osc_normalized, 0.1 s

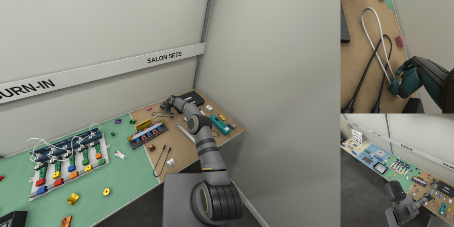R 683 202 5, 24 -14 -96, 51 86 0, 6, tips 15 26 89, 15 53 92, 5 37 63. Base. Head 0 48. Camera 17 159 699, 67 0 -74, 0 -100 0

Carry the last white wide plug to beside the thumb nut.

[0.019, -0.012, 0.002, 0.000, 0.000, 0.000, 0.83, 0.000, 0.000, 0.000, 0.000, 0.000, 0.000, 0.000, 0.000, 0.000, 0.000, 0.000, 0.000, 0.000, 0.000]
